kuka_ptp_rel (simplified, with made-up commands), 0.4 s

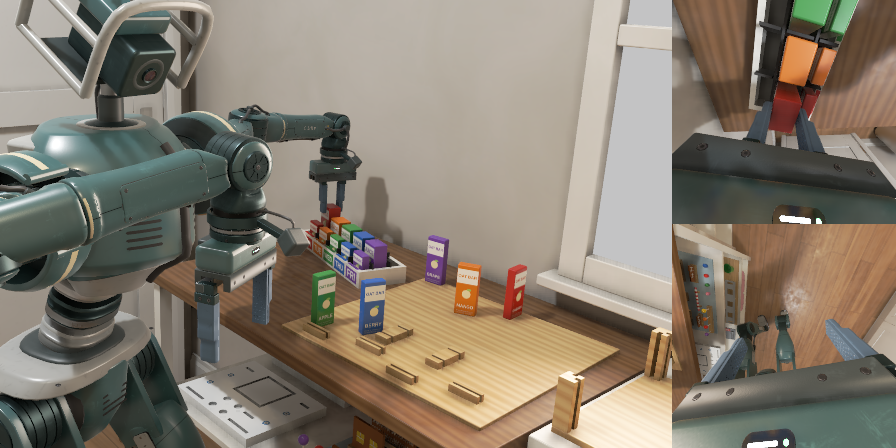R joints 112 54 -91 121 -71 98 -112, 364 -202 244, 0 0 -100, 0 -100 0, 110. L joints 87 109 -95 40 -83 86 -111, 53 815 106, 0 0 -100, -67 -75 0, 33. Torso joints 398. Base. Camera 798 -959 647, -36 88 -29, 92 39 4

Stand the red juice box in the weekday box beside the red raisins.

L: PTP_REL {A1 1.32, A2 -0.21, A3 -3.93, A4 -0.19, A5 1.83, A6 -2.02, A7 -0.21}
L: GRIP(31.4)
